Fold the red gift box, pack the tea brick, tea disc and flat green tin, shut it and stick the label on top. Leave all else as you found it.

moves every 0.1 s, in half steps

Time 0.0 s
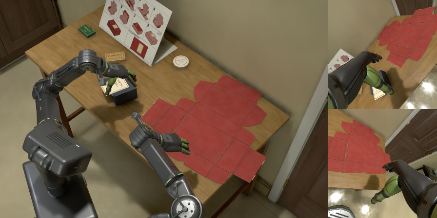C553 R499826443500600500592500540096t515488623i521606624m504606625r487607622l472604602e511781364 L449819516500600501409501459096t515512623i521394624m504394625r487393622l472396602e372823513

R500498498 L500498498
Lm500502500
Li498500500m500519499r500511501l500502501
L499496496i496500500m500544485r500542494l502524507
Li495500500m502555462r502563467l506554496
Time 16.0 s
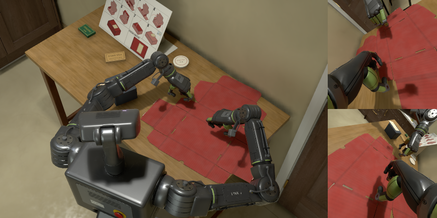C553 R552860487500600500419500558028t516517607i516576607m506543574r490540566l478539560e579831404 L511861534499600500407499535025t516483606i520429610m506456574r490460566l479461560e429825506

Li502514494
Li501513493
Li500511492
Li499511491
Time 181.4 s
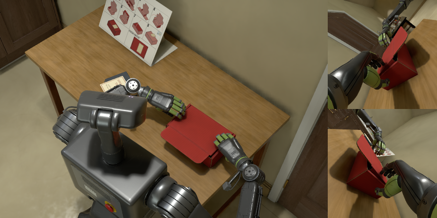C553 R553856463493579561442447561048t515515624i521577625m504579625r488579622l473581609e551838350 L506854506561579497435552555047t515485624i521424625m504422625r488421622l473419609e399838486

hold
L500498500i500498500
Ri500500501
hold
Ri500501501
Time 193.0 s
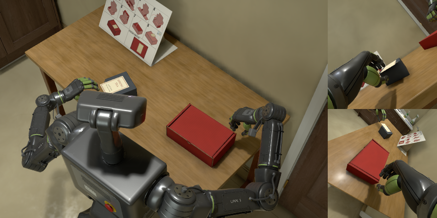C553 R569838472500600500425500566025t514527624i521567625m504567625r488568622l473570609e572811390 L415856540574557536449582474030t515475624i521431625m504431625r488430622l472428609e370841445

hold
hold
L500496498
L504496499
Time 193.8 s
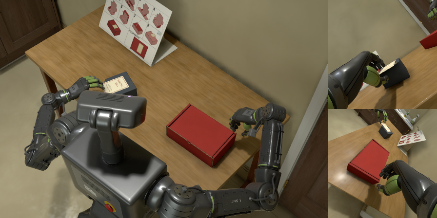C553 R569838472500600500425500566025t514527624i521567625m504567625r488568622l473570609e572811390 L421855543573557536449582474030t515475624i521431625m504431625r488430622l472428609e372843448

L529498512e505500513
R499498496 L527498510
L516498507
hold
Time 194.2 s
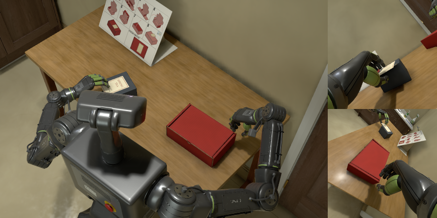C553 R569838472500600500425500566025t514527624i521567625m504567625r488568622l473570609e572811390 L425856545573557536449582474030t515475624i521431625m504431625r488430622l472428609e373843450

hold
Lt500499500m500501500r500502500l500501500
Lt500495500i500504500m500504500r500506500l500505500
hold
Lt500496500i500504500m500504500r500506500l500505500
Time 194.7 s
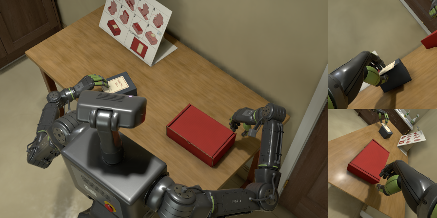C553 R569838472500600500425500566025t514527624i521567625m504567625r488568622l473570609e572811390 L425855545573557537449582474023t515472624i521433625m504434625r488435622l472432609e373843450

Lt500496500i500504500m500505500r500506500l500505500
Li500504500r500506500l500505500
Lt500496500i500504500m500505500r500506500l500505500
Lt500496500i500504500m500505500r500506499l500505500
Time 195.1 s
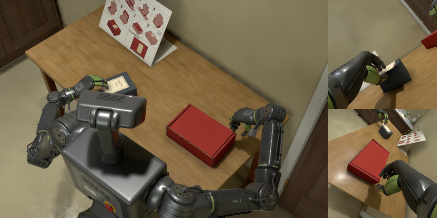C553 R569838472500600500425500566025t514527624i521567625m504567625r488568622l473570609e572811390 L425855545573557537449582474013t515467624i521439625m504440625r488443622l472438609e373843450

Lt500496500i500504500m500505500r500506499l500505500
Lt500496500i500504500m500505500r500505500l500505500
Lt500496500i500504500m500505500l500505500
Lt500496500i500504500m500505500r499500500l500505500
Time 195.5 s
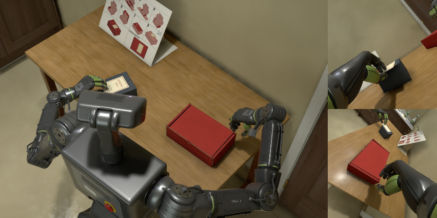C553 R569838472500600500425500566025t514527624i521567625m504567625r488568622l473570609e572811390 L425855545573557537449582474005t515464625i521443625m504445626r488448622l472445609e373843450

Lt500494500i500505500m500501500r500500499
L501498498t500499499i500505500m500500499
Lt500496499i500501500m500503499l500503500
Lt501490497i499503498m500505498
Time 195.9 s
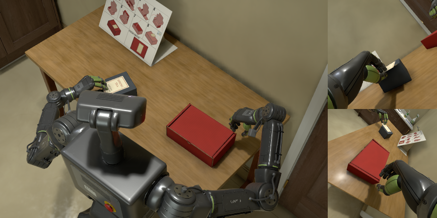C553 R569838472500600500425500566025t514527624i521567625m504567625r488568622l473570609e572811390 L425855545573557537449582474003t515464625i521446626m504445626r488448621l472448609e373843450

Lt502483494i499505497m500505498r500501500
Lt502480492i499508496m500506497
Lt502484494m501508497r500502499
Lt502486495i500509497r501503499
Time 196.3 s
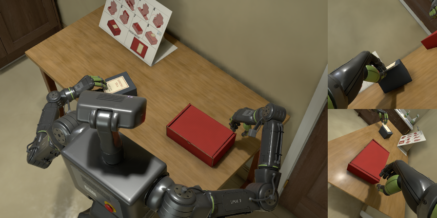C553 R569838472500600500425500566025t514527624i521567625m504567625r488568622l473570609e572811390 L425855545573557537449582475000t515459623i521446625m504445626r487448621l472449609e373843450

Lt502487495
hold
hold
L504494499
L508482500
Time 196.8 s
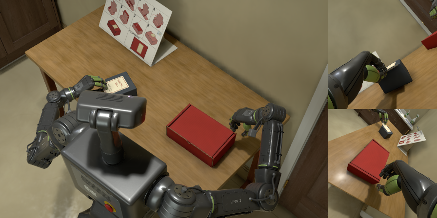C553 R569838472500600500425500566025t514527624i521567625m504567625r488568622l473570609e572811390 L425855545573557537449582475000t515459624i521447625m504446626r488448621l472449609e373843450

L511472502
L511468504
L513462503r500503498
L511456504r499500500
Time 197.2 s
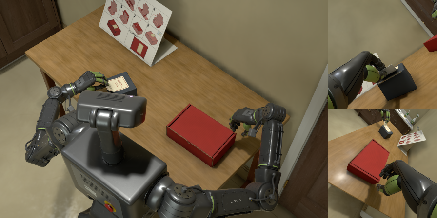C553 R569838472500600500425500566025t514527624i521567625m504567625r488568622l473570609e572811390 L428848547573558536449582474000t515458623i521448625m504448626r488450620l472449609e371841451

L509444502e479484509
L504434501e473478508
L500426498e471474509
L500428498
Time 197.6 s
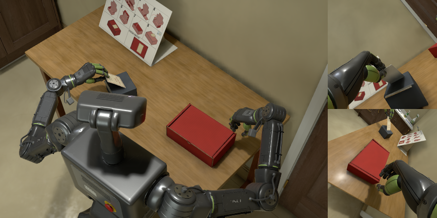C553 R569838472500600500425500566025t514527624i521567625m504567625r488568622l473570609e572811390 L429835547573558536449582474000t515458623i521448625m504448626r487449621l472449609e366837453

L501456498
hold
L500496498
hold
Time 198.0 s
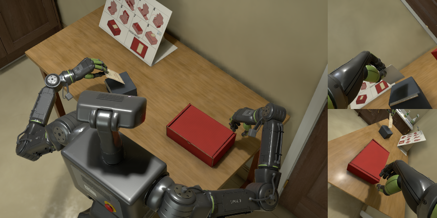C553 R569838472500600500425500566025t514527624i521567625m504567625r488568622l473570609e572811390 L429829547573558536449582474000t515458623i521448625m504448626r487449621l472449609e364835454

L507494494
L540478485503496493500
L576462474504492489500
L595462468506490488500e510512491
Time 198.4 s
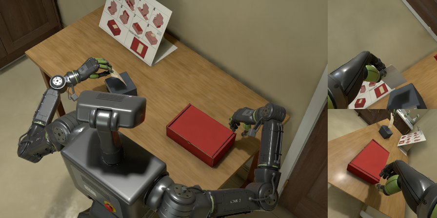C553 R569838472500600500425500566025t514527624i521567625m504567625r488568622l473570609e572811390 L435826546574555538452584474000t515458623i521448625m504448626r487449621l472449609e366837453

L601468466506490490500
L601478464504490491500
L600484460504492491500
L593490460504492493500t502488496i499508496m500506497r500501500e488476536
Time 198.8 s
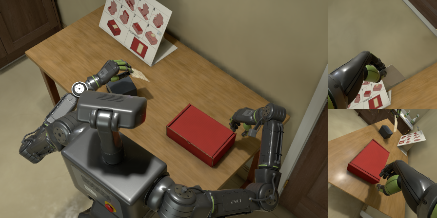C553 R569838472500600500425500566025t514527624i521567625m504567625r488568622l473570609e572811390 L460820538575547546461588473000t515458623i521448625m504448626r487449621l472449609e367838454

L589490459504492493500e464434574
R500498498 L586494455503492493500e472420601
L586500453501492496500e510450596
L589504451502490500500e546496574
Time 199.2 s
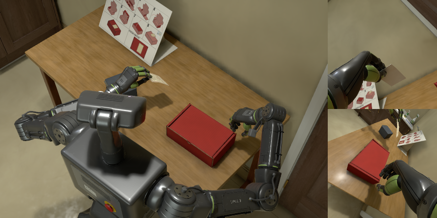C553 R569838472500600500425500566025t514527624i521567625m504567625r488568622l473570609e572811390 L479819529574543551467590473000t515458623i521447625m504448626r487450621l472449609e364825473

L592506444500490502500e572536547
L592508438499490502500e588558525
L589506432497490505500e599566510
L589506430497490507500e608566498
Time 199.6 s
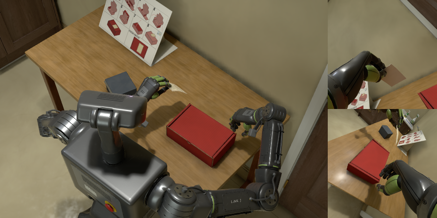C553 R569838472500600500425500566025t514527624i521567625m504567625r488568622l473570609e572811390 L499821517569545557468589469000t515458623i521447625m504448626r487450621l472449609e382836479

L586508429496492507500e613562484
L583508425496492507500e616556471
R498498500 L580508422494490510500e618548460
L574506421494490510500e616538451
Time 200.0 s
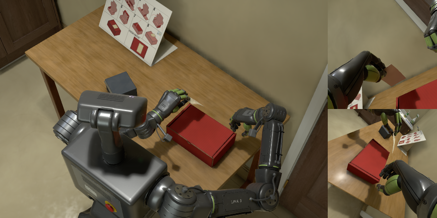C553 R569838472500600500425500566025t514527624i521567625m504567625r488568622l473570609e572811390 L518824501561551560465586463000t515458623i521447625m504448626r487450621l472449609e408848473

L572508422492490510500t502490496i499510496m500506496r500501500
L557518435494492508500
L533530457497496505500
L512536481499498502500
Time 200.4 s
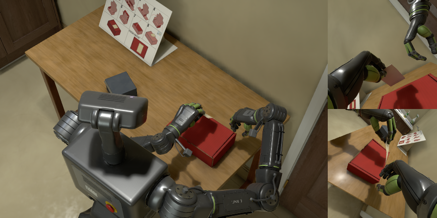C553 R569838472500600500425500566025t514527624i521567625m504567625r488568622l473570609e572811390 L530827488555557562462583458000t515458623i521447625m503448625r487451621l472449609e426853462

R496496501500498500500 L501532496
L498526500
L498520500
R478502511 L495520495
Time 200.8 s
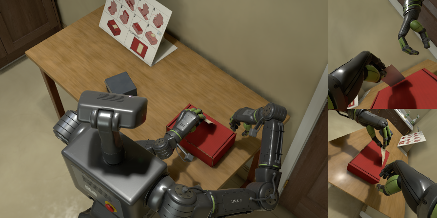C553 R569838472500600500425500566025t514527624i521567625m504567625r488568622l473570609e572811390 L531835487554557562462582457000t515458623i521448625m503448625r487451621l472449609e424854461

R442510534 L487524489
R415516550 L482528484
R408516556 L480530484
R411518551 L482532484
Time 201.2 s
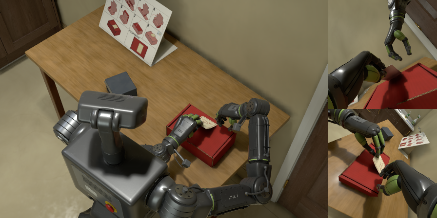C553 R556841480500600500424500566025t514527624i521567625m504567625r488568621l473570609e568814398 L529840484554557562462582457000t515458623i521448625m503448625r487451621l472449609e420855459

R414520547 L486532485
R422524535 L488534484
R432530518 L489534486
R454526505 L489526490
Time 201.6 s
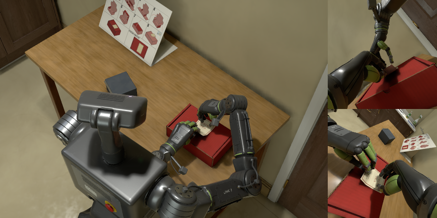C553 R537847489501600500425501566025t514527624i521567625m504567625r488568621l473570609e561818405 L525849481554557562462582457000t515458623i521448625m503448625r487451621l472449609e416855456

R479512499 L495510495
R496500499
hold
hold
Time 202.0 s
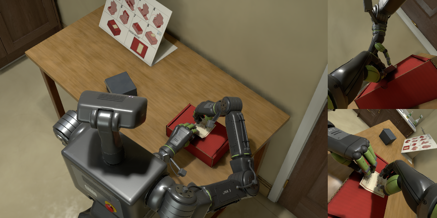C553 R535849490500600500425500566025t514527624i521567625m504567625r488568621l473570609e560820405 L525851480554557562462582457000t515458623i521448625m503448625r487451621l472449609e415855456

R497514495 Lt500495498i499505498m501503499
R493530489500502500500 Lt500499500i500500501m500501500
R494530491 Lt500502500i500498500m500498500r500498500l500498500
R497518497 Lt500504500i500496500m499496500r500495500l500495500
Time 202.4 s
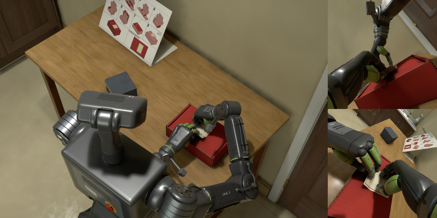C553 R534854488500600500425500566025t515527624i521567625m504567625r488568622l473570609e560822403 L525851480554557562462582457000t515460624i521447625m504448625r487451621l472449609e415855456

R502512501 L498496499498500500500t500507500i500492500m500490500r500492500l500489500
R506510507 L498494500t500508500r500491500
R508510508t499499500 L498494500497500503500t500507500i500495500r500491501
R508512508 L499494502t499505500l500495500
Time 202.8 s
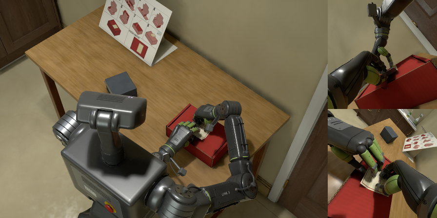C553 R535854489500600500425500566025t518527624i521567625m504567625r488568621l473570609e559822404 L525850480554558561462581456015t516469624i521440625m503439625r487442621l473439609e415855456

R508514508t495499500 L499492502499500502500
R511514510t494499500 L499492502499500502500i500499500
R511516510i500501500 L499494502497500503500r500499500
R511518510t496504499i500498500m500499500 L499494502t498498499
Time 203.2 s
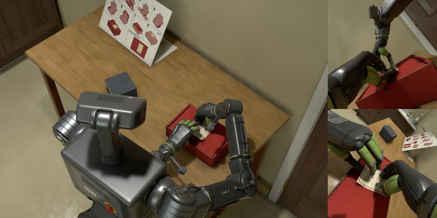C553 R536854491500600500425500566024t519528624i521567625m504566625r488568622l473570609e559821405 L525850481553560560460580455020t516473625i521438625m503438625r487438622l473435609e416855456

Rt497509498i500496499m500498500 L498494500498500500500
R506516501500500500500t498513497i500494499m500498500 Lt498497499
R504516499 Lt498496499
Rt498506499
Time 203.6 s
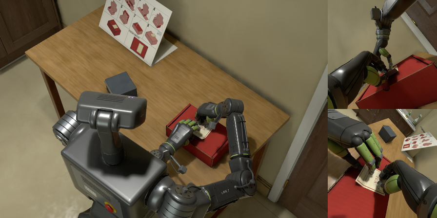C553 R537855492499600501425499566009t517538622i521563624m504563624r488568622l473570609e559821406 L525849481552561559459579454019t516472624i521438625m503438625r487437622l473435609e416855456

Rt499497501i499500501m500502501 Lt498497500
Rt499487503i500506502m499506502 L495498497t498497500
Rt499486503i500507502m499507502 L492496494499500502500
Rt499486503i500508502 L490496492
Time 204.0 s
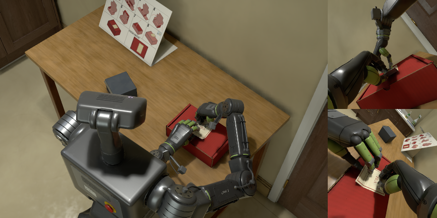C553 R537855492499600501425499566014t516535622i521563624m504565624r488568621l473570609e559821406 L524849480552562559459578453018t515470625i521438625m503438625r487437622l473435609e415855456

Rt499486503m500506502 L489494490498500500500
R501516498t498485503i499507502 L487494489498500500500t498497499
Rt497484503i499507502 L487494487499500502500
Rt496486502m500503502 L486494485497500503500t498496499
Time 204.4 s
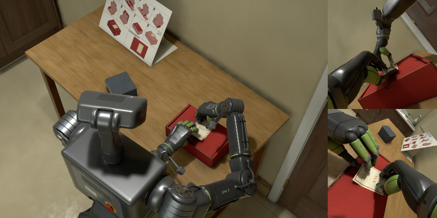C553 R537854493499600501425499566023t517529624i521567626m504568625r488568621l473570609e559821406 L523849479551563558458578453018t515470625i521438625m503438625r487437622l473435609e414856455

Rm500501501 L486492485
Rt496490501i500503500 L483490481497500503500
Rt495493501i500501500m500500501 L482492477495500505500
L488496484t500499499
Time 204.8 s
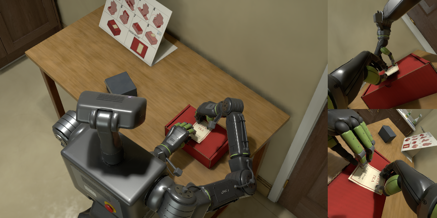C553 R537854492500600501425500566031t517524625i520570626m504569626r488568621l473570609e559821406 L520848475549566556456575450014t513467624i521438625m503438625r487437622l473435609e413856453

Rt495494501i501499500 Lt501501500
Rt495495500i501499499m500499500
Rt495496500i500497499
Rt495497500 L500500500
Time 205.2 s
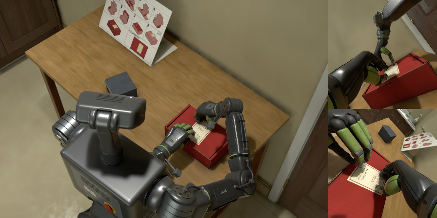C553 R536854492500600500425500566030t516523625i521569626m504568626r488568621l473570609e559821406 L519848475549567556456575450015t514468624i521438625m503438625r487437622l473435609e413856452

Rt495498500i500498500 Lt501501500
L503492505493502506500
Rt494499500m500499500 L507478513483504514500
Rt494500501 L515476519483504516500
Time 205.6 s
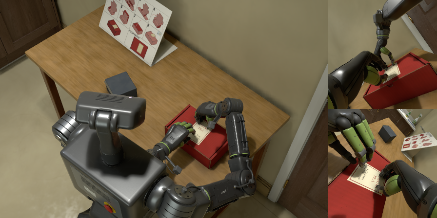C553 R536854492500600501425500566029t516523625i521567626m504568626r488568622l473570609e559821406 L519847475547570553453571448016t515469624i521438625m503438625r487437622l473435609e415856453

Rm500498500 L525490527490504511500
Rt494501500 L531502536
L531508536
L525514529
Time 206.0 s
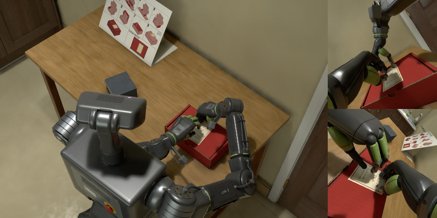C553 R537854492501600500425500566026t515526625i521567626m504566626r488568622l473570609e559821406 L525846481544576547448564444016t515469624i521438625m503438625r487437622l473435609e421855458

Rt495500500m500501500 L514520517
L506512507
hold
Rm500501500 L500500500
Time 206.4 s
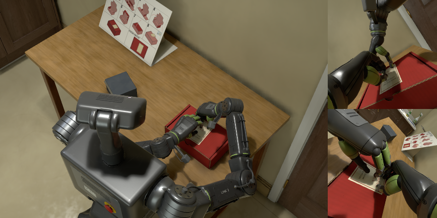C553 R537854492501600500425501566026t515526625i521567626m504567625r488568622l473570609e559821406 L527849484544576547448565444016t515469624i521438625m503438625r487437622l473435609e422855459

R500500502500500500500t494501500 L500500502
Rt494501500
Rt497500499
Rt502501499
